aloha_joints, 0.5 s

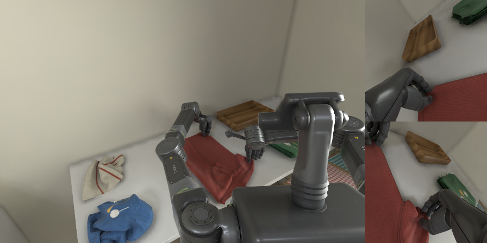R joints 112 19 -97 105 -120 98 -68, 549 -43 16, 0 1 -100, 89 -46 0, 12, tips 15 33 124, 21 61 125, 4 58 125, -12 57 122, -28 58 109. L joints 100 17 -69 40 86 -63 -25, 766 137 16, 0 -1 -100, -74 67 0, 4, tips 15 -35 125, 21 -56 125, 4 -54 126, -13 -52 122, -28 -57 109. Torso joints 113. Base. Camera -189 249 675, 86 1 -51, -2 -100 -5
[1.740, 0.304, -1.206, 0.691, 1.505, -1.093, -0.431, 0.04, 0.015, -0.035, 0.125, 0.021, -0.056, 0.125, 0.004, -0.054, 0.126, -0.013, -0.052, 0.122, -0.028, -0.057, 0.109, 1.959, 0.327, -1.686, 1.832, -2.093, 1.715, -1.179, 0.12, 0.015, 0.033, 0.124, 0.021, 0.061, 0.125, 0.004, 0.058, 0.125, -0.012, 0.057, 0.122, -0.028, 0.058, 0.109, 0.113, 0.000, 0.000, 0.000]

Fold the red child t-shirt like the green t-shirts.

[1.738, 0.304, -1.205, 0.690, 1.505, -1.091, -0.434, 0.00, 0.015, -0.048, 0.123, 0.021, -0.048, 0.125, 0.004, -0.047, 0.125, -0.013, -0.047, 0.121, -0.028, -0.049, 0.109, 1.956, 0.326, -1.690, 1.831, -2.095, 1.714, -1.178, 0.00, 0.015, 0.041, 0.125, 0.021, 0.055, 0.125, 0.004, 0.049, 0.125, -0.012, 0.048, 0.122, -0.028, 0.049, 0.109, 0.112, 0.000, 0.000, 0.000]
